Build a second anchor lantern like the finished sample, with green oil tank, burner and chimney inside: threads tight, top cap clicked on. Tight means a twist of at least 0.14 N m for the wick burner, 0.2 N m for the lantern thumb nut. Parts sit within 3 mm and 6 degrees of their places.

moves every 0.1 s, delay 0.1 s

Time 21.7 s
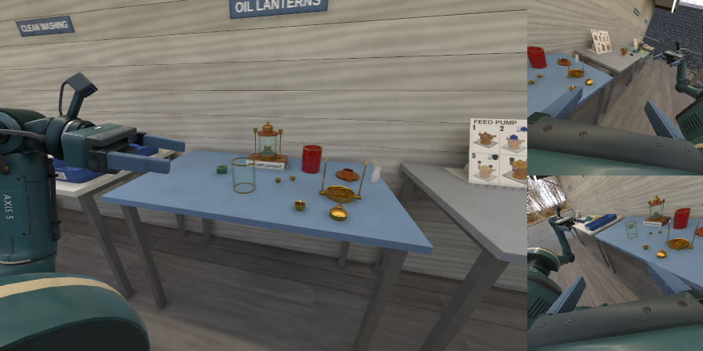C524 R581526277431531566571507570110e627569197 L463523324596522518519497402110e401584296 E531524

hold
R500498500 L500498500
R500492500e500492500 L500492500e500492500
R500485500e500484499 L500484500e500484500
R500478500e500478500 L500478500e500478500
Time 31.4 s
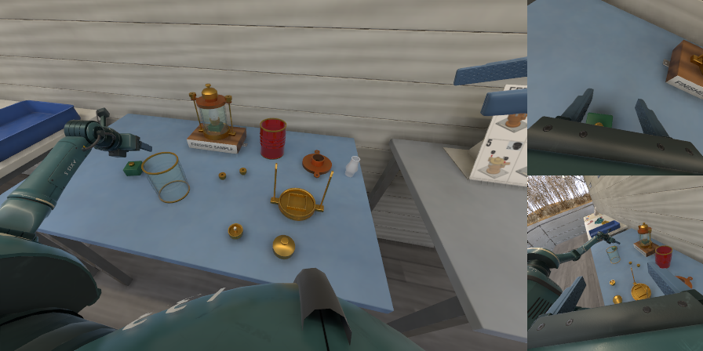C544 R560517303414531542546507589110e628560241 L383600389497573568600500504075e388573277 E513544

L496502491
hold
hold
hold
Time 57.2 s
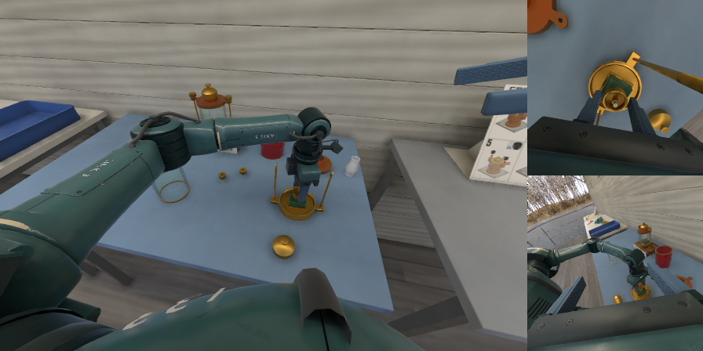C544 R560517303414531542546507589110e628560241 L527602339500600499521500402047e455547319 E513544

L500500500501447501500
L501500500501446501500
L500500500501446500500
L500500500500447500500
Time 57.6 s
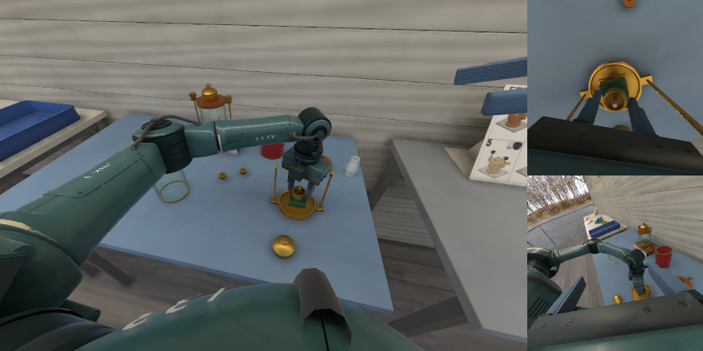C544 R560517303414531542546507589110e628560241 L527602339499600500584500445047e455548319 E513544

L500500500500447500500
L500500500500446501500
L500500500500446501500
L500500500501446501500
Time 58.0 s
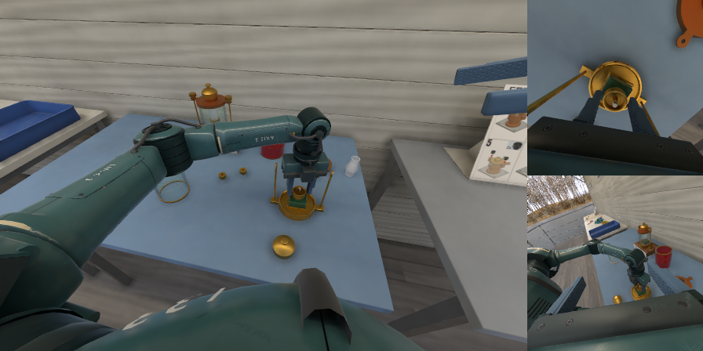C544 R560517303414531542546507589110e628560241 L527602339500600499598500520047e455550319 E513544

L500500500501447501500
L501500499500447500500
L500500500500446500500
L500500500500453500488
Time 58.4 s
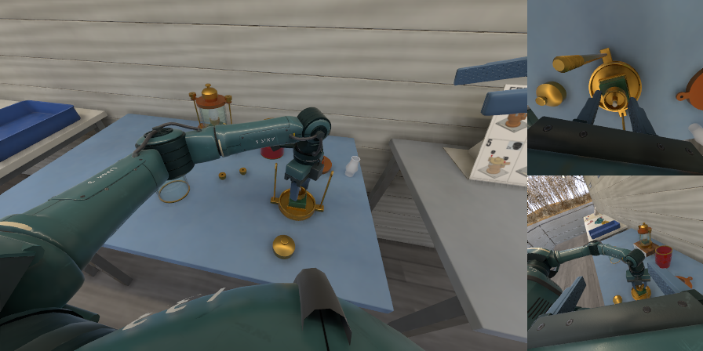C544 R560517303414531542546507589110e628560241 L527602339500600500555500583047e455552318 E513544

L500500500500488500500
L500500500500527500500
L500500500500546500500
L500500500500550500500
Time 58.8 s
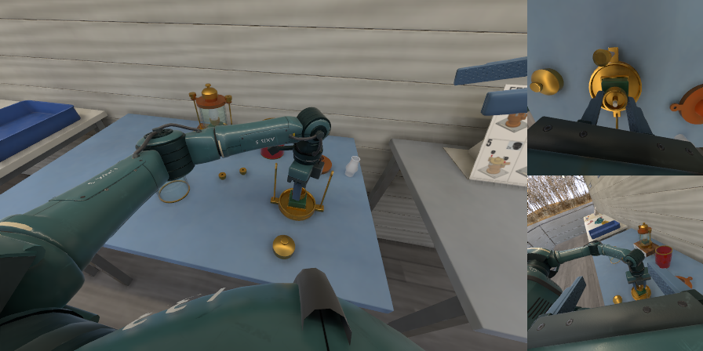C544 R560517303414531542546507589110e628560241 L527602339500600500554500584039e455552318 E513544

L500500500500550500494
L500500500500550500500
L500500500499550499500
L500500500499550499500
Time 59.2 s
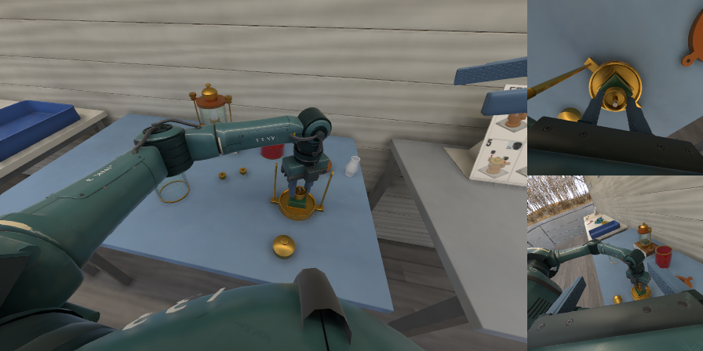C544 R560517303414531542546507589110e628560241 L527602339499600500596501527039e455550319 E513544

L500500501500550499500
L500500501500550499500
L500501500500550499500
L500501500500550500500
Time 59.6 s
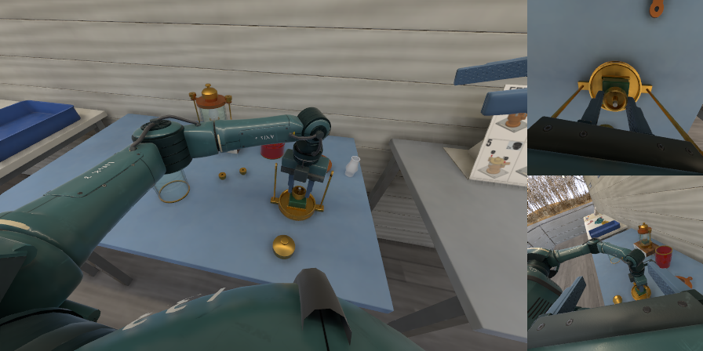C544 R560517303414531542546507589110e628560241 L527602339500600500590500456039e455548319 E513544

L500501500500550500500
L500501500499550499500
L500501500499550499500
L500501500499547499490
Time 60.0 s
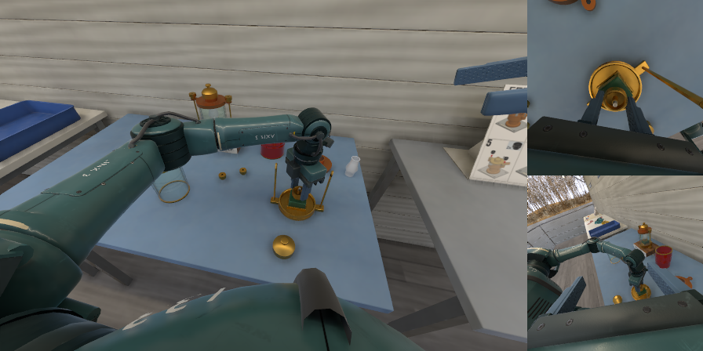C544 R560517303414531542546507589110e628560241 L527602339500600500537500407039e455547319 E513544

L500501500499534500500
L500501500499521500500
L500501500499514500500
L500501499500512500500
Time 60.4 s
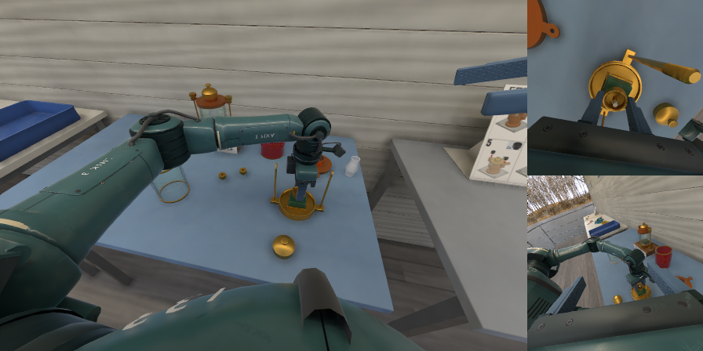C544 R560517303414531542546507589110e628560241 L527602339500600500493500400039e455546320 E513544

L500501499500512500500
L500500500499511500500
L500500500499507500500
hold
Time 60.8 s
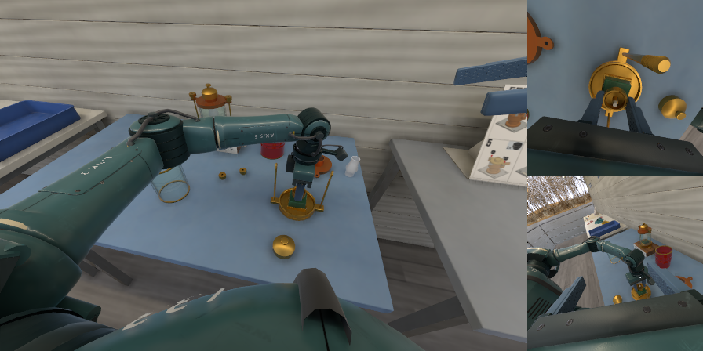C544 R560517303414531542546507589110e628560241 L527602339500600500478500402039e455545320 E513544

hold
L501500499499501500510
L501500499499501500508
L500500500
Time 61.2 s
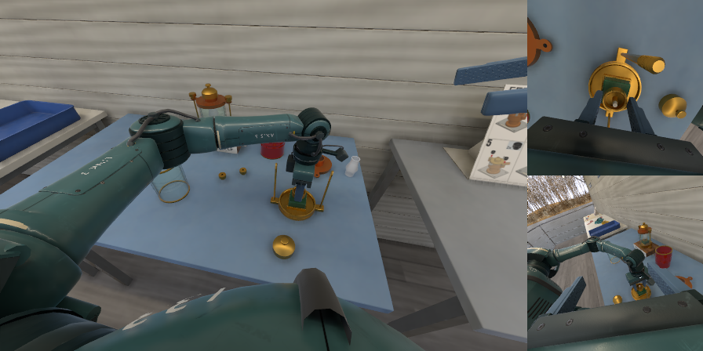C544 R560517303414531542546507589110e628560241 L527602339500600500477500403048e455545319 E513544

hold
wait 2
R501504505500501499500 L500496500
R503509511499503499460 L500490500
R506518520498506498460 L499480500500500499500
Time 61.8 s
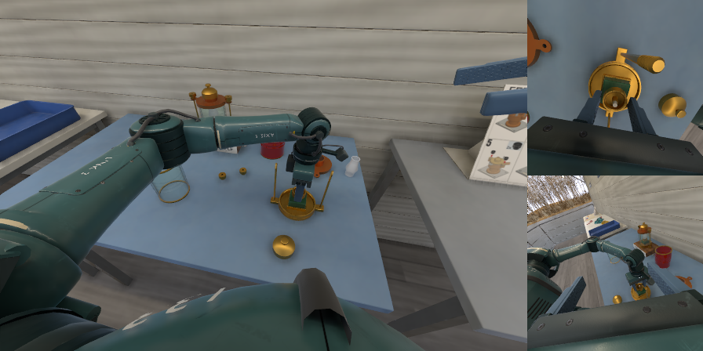C544 R560517304415531542546507588110e628560241 L527602339500600499476499403047e455545320 E513544

R508526528497509497460 L498471499500499498500
R510532534497511495461 L494463498500497494500
R511535537496512495500 L491459496500496490500
R511537538496512495500 L486459495499495487500
